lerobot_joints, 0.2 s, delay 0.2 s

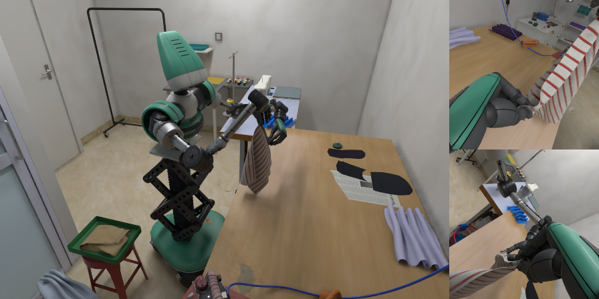R joints 78 33 -35 91 109 -95 -53, 467 -74 1199, 16 29 -94, -33 92 22, 0, tips 15 42 124, 21 49 125, 5 45 124, -13 47 121, -28 49 110. L joints 51 37 -33 92 99 -76 13, 492 64 1035, -49 -60 -64, -79 62 2, 0, tips 15 -44 125, 21 -54 127, 3 -47 126, -13 -47 122, -27 -49 109. Torso joints 274. Base. Camera 703 -1200 1731, -30 81 -51, 94 34 -1
{"right_j1.pos": 78.3, "right_j2.pos": 32.9, "right_j3.pos": -34.9, "right_j4.pos": 90.9, "right_j5.pos": 109.1, "right_j6.pos": -95.1, "right_j7.pos": -53.1, "right_grip.pos": 0, "right_thumb_x.pos": 14.6, "right_thumb_y.pos": 41.5, "right_thumb_z.pos": 123.6, "right_index_x.pos": 21.4, "right_index_y.pos": 49.0, "right_index_z.pos": 125.2, "right_middle_x.pos": 4.5, "right_middle_y.pos": 44.7, "right_middle_z.pos": 124.4, "right_ring_x.pos": -12.5, "right_ring_y.pos": 46.7, "right_ring_z.pos": 121.4, "right_little_x.pos": -27.6, "right_little_y.pos": 49.3, "right_little_z.pos": 109.7, "left_j1.pos": 50.7, "left_j2.pos": 36.6, "left_j3.pos": -32.7, "left_j4.pos": 91.6, "left_j5.pos": 99.0, "left_j6.pos": -75.7, "left_j7.pos": 13.3, "left_grip.pos": 0, "left_thumb_x.pos": 15.4, "left_thumb_y.pos": -43.8, "left_thumb_z.pos": 125.2, "left_index_x.pos": 21.3, "left_index_y.pos": -53.9, "left_index_z.pos": 126.7, "left_middle_x.pos": 3.0, "left_middle_y.pos": -47.2, "left_middle_z.pos": 125.6, "left_ring_x.pos": -12.5, "left_ring_y.pos": -47.0, "left_ring_z.pos": 122.0, "left_little_x.pos": -27.1, "left_little_y.pos": -49.1, "left_little_z.pos": 108.7, "t1.pos": 274.5, "forward.pos": 0.0, "left.pos": 0.0, "turn_left.pos": 0.0}

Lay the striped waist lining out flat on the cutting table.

{"right_j1.pos": 77.1, "right_j2.pos": 34.7, "right_j3.pos": -34.9, "right_j4.pos": 92.5, "right_j5.pos": 106.8, "right_j6.pos": -92.9, "right_j7.pos": -50.9, "right_grip.pos": 0, "right_thumb_x.pos": 19.1, "right_thumb_y.pos": 70.1, "right_thumb_z.pos": 109.0, "right_index_x.pos": 18.8, "right_index_y.pos": 30.5, "right_index_z.pos": 116.1, "right_middle_x.pos": 4.9, "right_middle_y.pos": 37.7, "right_middle_z.pos": 120.6, "right_ring_x.pos": -12.5, "right_ring_y.pos": 47.4, "right_ring_z.pos": 121.2, "right_little_x.pos": -28.0, "right_little_y.pos": 50.1, "right_little_z.pos": 109.6, "left_j1.pos": 51.9, "left_j2.pos": 41.9, "left_j3.pos": -33.5, "left_j4.pos": 99.9, "left_j5.pos": 91.9, "left_j6.pos": -71.5, "left_j7.pos": 19.8, "left_grip.pos": 0, "left_thumb_x.pos": 19.2, "left_thumb_y.pos": -77.2, "left_thumb_z.pos": 108.8, "left_index_x.pos": 19.1, "left_index_y.pos": -31.1, "left_index_z.pos": 116.4, "left_middle_x.pos": 4.9, "left_middle_y.pos": -37.9, "left_middle_z.pos": 120.4, "left_ring_x.pos": -12.5, "left_ring_y.pos": -46.9, "left_ring_z.pos": 122.0, "left_little_x.pos": -27.1, "left_little_y.pos": -49.2, "left_little_z.pos": 108.7, "t1.pos": 274.3, "forward.pos": -0.1, "left.pos": 0.0, "turn_left.pos": 0.0}
